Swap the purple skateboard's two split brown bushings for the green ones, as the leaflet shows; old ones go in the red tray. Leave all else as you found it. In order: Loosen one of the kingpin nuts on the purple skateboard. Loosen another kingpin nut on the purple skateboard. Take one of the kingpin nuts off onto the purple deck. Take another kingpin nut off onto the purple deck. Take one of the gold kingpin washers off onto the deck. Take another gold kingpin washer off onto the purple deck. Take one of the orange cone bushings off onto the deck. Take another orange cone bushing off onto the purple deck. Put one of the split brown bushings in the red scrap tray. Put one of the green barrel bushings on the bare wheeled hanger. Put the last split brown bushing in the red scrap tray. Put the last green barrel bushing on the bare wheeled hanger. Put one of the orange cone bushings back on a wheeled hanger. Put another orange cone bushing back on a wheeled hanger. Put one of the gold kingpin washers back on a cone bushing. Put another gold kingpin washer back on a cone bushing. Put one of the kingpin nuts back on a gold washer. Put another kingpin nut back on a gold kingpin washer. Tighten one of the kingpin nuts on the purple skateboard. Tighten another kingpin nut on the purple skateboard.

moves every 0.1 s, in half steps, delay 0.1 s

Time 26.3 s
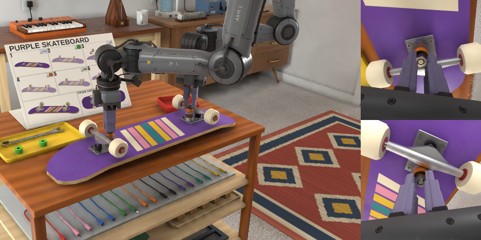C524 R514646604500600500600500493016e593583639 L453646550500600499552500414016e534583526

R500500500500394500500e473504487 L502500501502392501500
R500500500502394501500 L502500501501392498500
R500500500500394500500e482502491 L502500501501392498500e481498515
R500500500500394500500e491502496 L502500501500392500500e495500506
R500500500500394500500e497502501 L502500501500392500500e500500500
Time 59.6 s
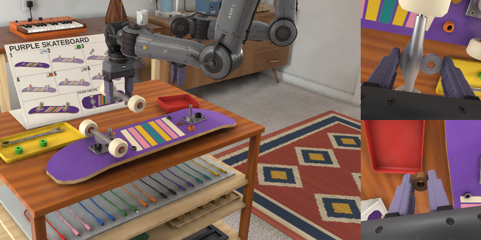C524 R503640648500600500561500420024e592584635 L456635585500600500425500434064e530582533

R486544547
R494542517
R500526504
hold
hold
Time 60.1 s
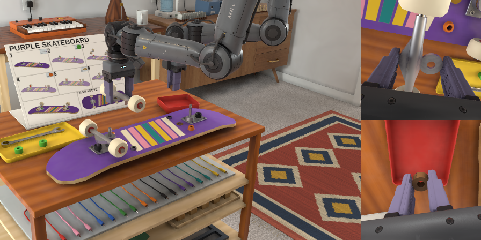C524 R500650659501600500559499419024e586584638 L456635584500600500425500434064e530582533

hold
R499522497
R497546496
R498564499
R498570499e488498510
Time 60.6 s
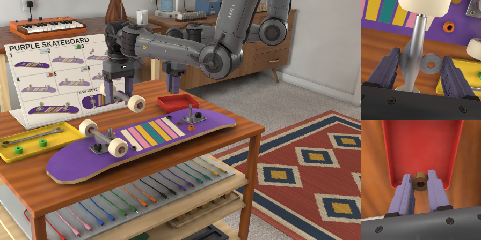C524 R500655659501600500559499419024e586584640 L456635585500600500425500434064e530582533

R498556499e489500504
R498536499501500503510e494500504
R500518500502500501509
hold
hold
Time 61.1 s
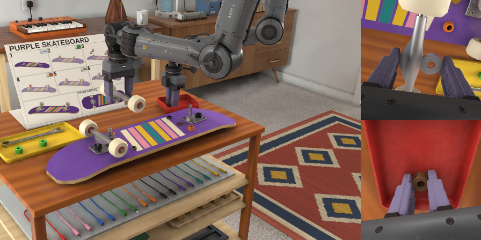C524 R499668658500600500559500419024e583584641 L456635585500600500425500434064e530582533

hold
hold
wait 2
R500482500
R500460500
R500436500
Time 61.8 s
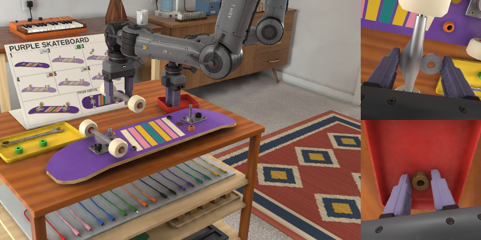C524 R499665658500600500559500419033e585584641 L456635585500600500425500434064e530582533

R499416502
R499408502
R499412497
R498430499
R500452500
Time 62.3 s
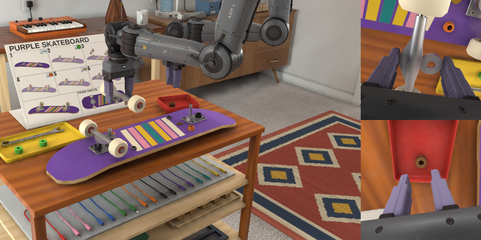C524 R499643658500600500559501419033e587584637 L456635585500600500425500434064e530582533

R500476500
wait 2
R500500500
hold
B501499505
B503497512
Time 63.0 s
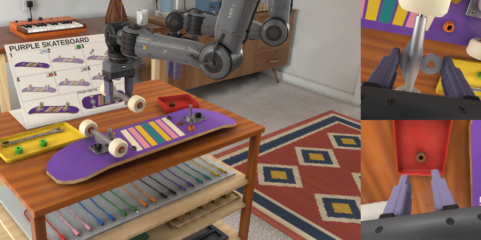C524 R499638658500600500559500420033e586584636 L456635584500600500425500434064e530582533

B506495521
B508493529
B510492537
B513490544
B515488551
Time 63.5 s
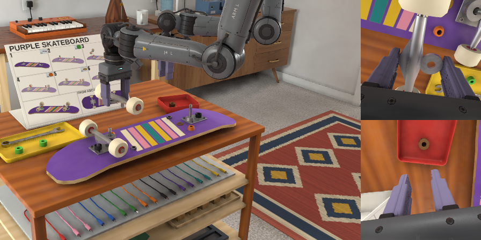C524 R490638655500600500566500425033e579584641 L453635578500600500431500428064e531582533

B517487558
B518486564
B520485569
B521485573
B522484576
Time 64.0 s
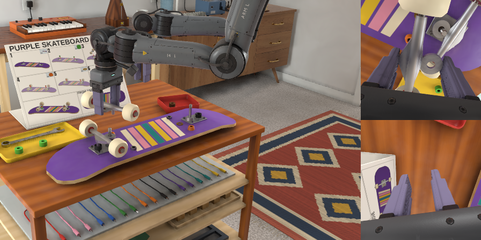C524 R465638642500600500583500445033e551584652 L449635558500600500452500413064e536582535

B523483578
B523483580
B523483580
B523483581
B523483580
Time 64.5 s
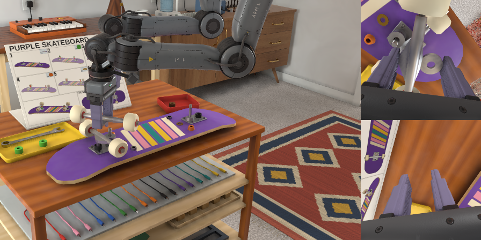C524 R440638618500600501596500472033e520584654 L451635533500600500480500402064e541582538

B523483577
B522484574
B520485570
B518486566
B517487560
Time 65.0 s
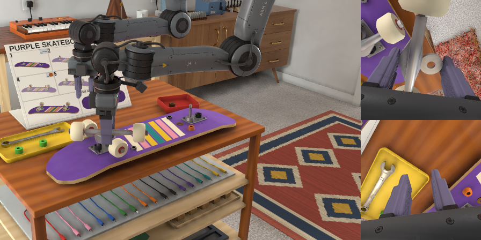C524 R425638593500600501600500498033e496584649 L458635513500600500506500400064e543582541

B516488554
B514489548
B511491541
B509493532
B507494524
